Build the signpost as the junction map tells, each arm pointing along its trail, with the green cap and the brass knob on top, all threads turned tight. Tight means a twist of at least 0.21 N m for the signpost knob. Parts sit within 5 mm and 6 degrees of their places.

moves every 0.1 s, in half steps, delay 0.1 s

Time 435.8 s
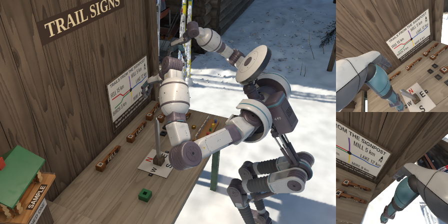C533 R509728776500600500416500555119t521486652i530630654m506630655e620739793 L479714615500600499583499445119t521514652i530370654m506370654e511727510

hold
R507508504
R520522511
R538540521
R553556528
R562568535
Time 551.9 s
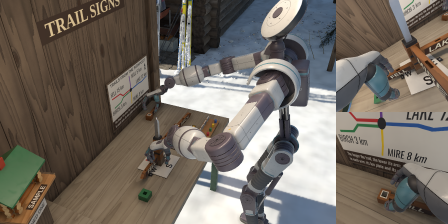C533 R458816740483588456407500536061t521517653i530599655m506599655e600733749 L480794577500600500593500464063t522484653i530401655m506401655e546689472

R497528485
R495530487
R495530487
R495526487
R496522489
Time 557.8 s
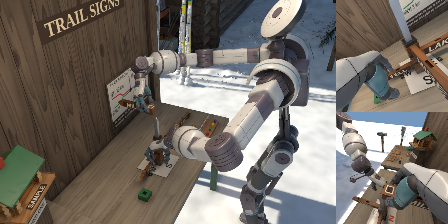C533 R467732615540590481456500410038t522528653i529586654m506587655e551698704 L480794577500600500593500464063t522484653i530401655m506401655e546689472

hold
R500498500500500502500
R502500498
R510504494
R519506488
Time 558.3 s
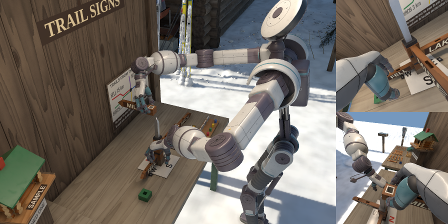C533 R468733615539590481457500410038t522528653i529586654m506587655e552699704 L480794577500600500593500464063t522484653i530401655m506401655e546689472

R526510485498500500500
R527512488
R523516491
R514516493498500500500
R507526495e505512503
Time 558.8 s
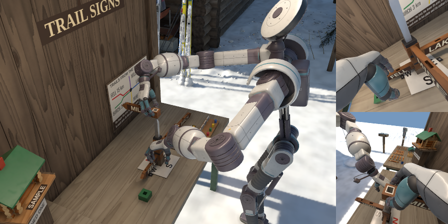C533 R473737612540589479456498410038t522528653i529586654m506587655e554703707 L480794577500600500593500464063t522484653i530401655m506401655e546689472

R502536498e504514499
R500538500e503514497
R498536502e503516497
R500528500
R500522500
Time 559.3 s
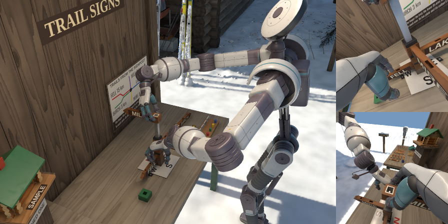C533 R473745612540589479457498410038t522528653i529586654m506587655e555707707 L480794577500600500593500464063t522484653i530401655m506401655e546689472

R500522500
R500526500
R500532500
R498536500
R500546502
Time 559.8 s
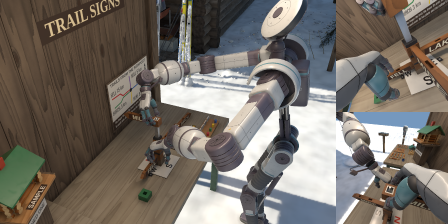C533 R473752612540589479456498410038t522528653i529586654m506587655e556711706 L480794577500600500593500464063t522484653i530401655m506401655e546689472

R500554502
R500564502e504524491
R498570500e505526489
R498560500
R500548502
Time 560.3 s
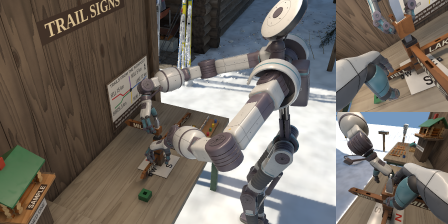C533 R474769612540589479457498410038t522528653i529586655m506587655e557718703 L480794577500600500593500464063t522484653i530401655m506401655e546689472

R500528502
R498518502
R498510502
hold
hold
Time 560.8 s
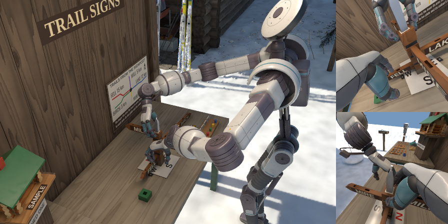C533 R474772612540589479457498410038t522528653i529586655m506587655e558720702 L480794577500600500593500464063t522484653i530401655m506401655e546689472

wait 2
R500504502t502523494i500485496m500491497
Rt500508499i500495499m500497499
R500502502t500499500i500501500m500501500
hold
Ri500501500m500501500
Rt500499500m500501500
Rt500497500i500502500m500503500
